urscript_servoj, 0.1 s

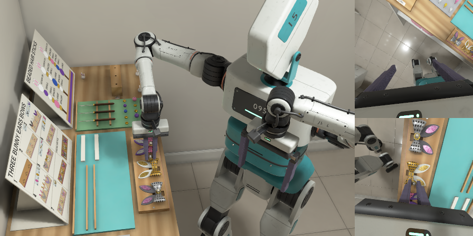R joints 97 87 -112 136 -101 80 0, 290 -342 66, 0 -1 -100, 75 -66 0, 18. L joints 134 37 -98 108 129 -97 71, 347 136 358, 0 0 -100, 0 -100 0, 128. Torso joints 363. Base. Camera 1140 437 1235, -60 -47 -65, -64 77 4
servoj([1.7013, 1.5242, -1.9623, 2.3655, -1.7573, 1.3927, 0.0053]) # right
rq_move(220) # right
servoj([2.3394, 0.6448, -1.7041, 1.8897, 2.2555, -1.7002, 1.2478]) # left
rq_move(0) # left
set_torso([0.363])
set_base([0.000, 0.000, 0.0000])

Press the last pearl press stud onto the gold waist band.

servoj([1.6725, 1.4410, -1.9638, 2.3750, -1.7731, 1.3605, 0.1002]) # right
rq_move(255) # right
servoj([2.3396, 0.6449, -1.7036, 1.8899, 2.2563, -1.6999, 1.2482]) # left
set_base([0.000, 0.000, 0.0002])
